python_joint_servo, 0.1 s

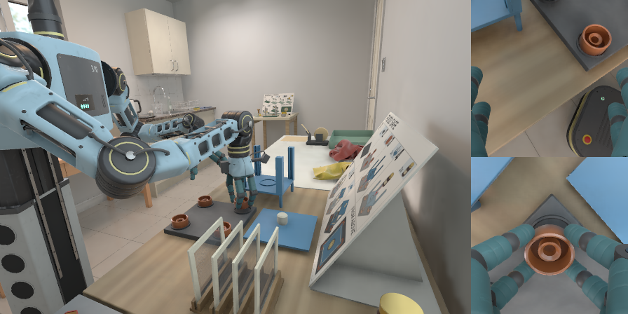R joints 44 7 -50 76 37 -102 120, 496 -35 45, 0 1 -100, 30 -96 -1, 24, tips 19 -20 130, 19 20 130, -19 21 130, -19 -20 130. L joints -9 40 -8 123 -112 67 -127, 404 146 80, 28 -65 -71, -89 -46 7, 112, tips 19 66 131, 19 -66 131, -19 -66 131, -19 66 131. Torso joints 721. Base. Camera 459 -677 349, 4 96 -26, 100 -6 -6
right.servo_j([0.776, 0.116, -0.877, 1.333, 0.653, -1.773, 2.090])
right.gripper.move(0.024)
right.move_thumb(0.019, -0.020, 0.130)
right.move_index(0.019, 0.020, 0.130)
right.move_middle(-0.019, 0.021, 0.130)
right.move_ring(-0.019, -0.020, 0.130)
left.servo_j([-0.159, 0.701, -0.142, 2.151, -1.957, 1.176, -2.218])
left.gripper.move(0.112)
left.move_thumb(0.019, 0.066, 0.131)
left.move_index(0.019, -0.066, 0.131)
left.move_middle(-0.019, -0.066, 0.131)
left.move_ring(-0.019, 0.066, 0.131)
torso.move(0.721)
base.move(0.000, 0.000, 0.000)

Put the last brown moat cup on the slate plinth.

right.servo_j([0.773, 0.118, -0.878, 1.325, 0.651, -1.763, 2.084])
right.gripper.move(0.009)
right.move_thumb(0.019, -0.014, 0.129)
right.move_index(0.019, 0.010, 0.128)
right.move_middle(-0.019, 0.011, 0.127)
right.move_ring(-0.019, -0.010, 0.128)
